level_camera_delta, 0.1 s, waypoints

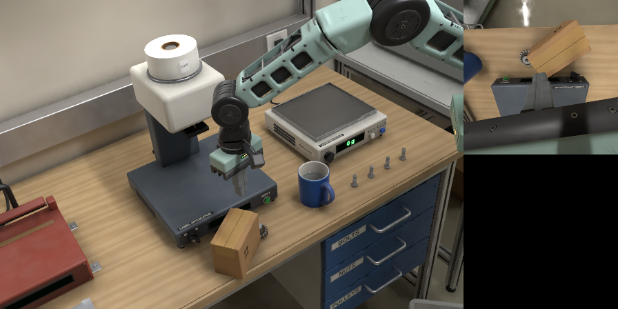R -55 767 879, 0 100 1, -72 1 -69, 0. Camera 950, -6 60 79, 100 10 0

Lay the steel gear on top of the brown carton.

R502502502500502500507
